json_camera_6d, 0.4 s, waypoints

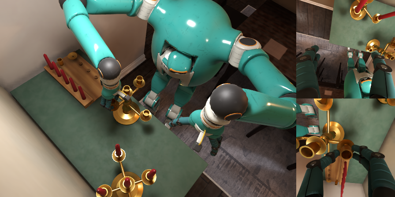R -149 13 840, -11 46 88, -52 73 -45, 30, tips 0 -24 146, 12 23 147, -12 23 147. L 139 116 605, -10 47 88, -85 -50 17, 126, tips 0 75 145, 12 -74 147, -12 -74 147. Base. Camera 1014, 10 -47 -88
{"right": {"position": [-0.149, 0.013, 0.840], "rotation": [0.847, 0.507, -0.161, -0.521, 0.728, -0.446], "gripper": 0.030, "thumb": [0.000, -0.024, 0.146], "index": [0.012, 0.023, 0.147], "middle": [-0.012, 0.023, 0.147]}, "left": {"position": [0.139, 0.116, 0.605], "rotation": [-0.521, 0.727, -0.447, -0.848, -0.501, 0.173], "gripper": 0.126, "thumb": [0.000, 0.075, 0.145], "index": [0.012, -0.074, 0.147], "middle": [-0.012, -0.074, 0.147]}, "base": [0.000, 0.000, 0.000]}

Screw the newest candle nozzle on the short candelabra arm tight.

{"right": {"position": [-0.151, 0.012, 0.841], "rotation": [0.974, -0.128, 0.186, 0.199, 0.880, -0.431], "gripper": 0.030, "thumb": [0.000, -0.023, 0.146], "index": [0.012, 0.023, 0.147], "middle": [-0.012, 0.023, 0.147]}, "left": {"position": [0.139, 0.116, 0.605], "rotation": [-0.521, 0.727, -0.446, -0.848, -0.501, 0.173], "gripper": 0.126, "thumb": [0.000, 0.075, 0.145], "index": [0.012, -0.074, 0.147], "middle": [-0.012, -0.074, 0.147]}, "base": [0.000, 0.000, 0.000]}
